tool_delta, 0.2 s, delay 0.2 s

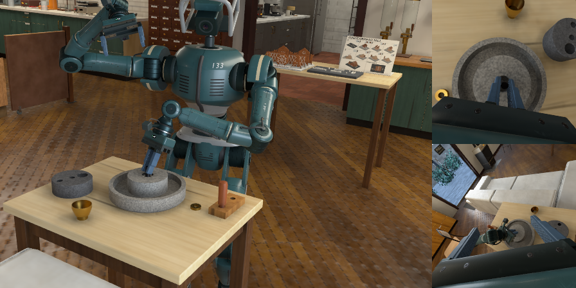R -283 211 1459, 26 56 -79, -95 28 -11, 110. L -191 582 1346, -32 90 -31, -67 1 74, 15. Base. Camera 676, 2 34 94, 100 -5 0

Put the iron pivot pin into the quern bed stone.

R500500500 L499500501500500500519 B500500500
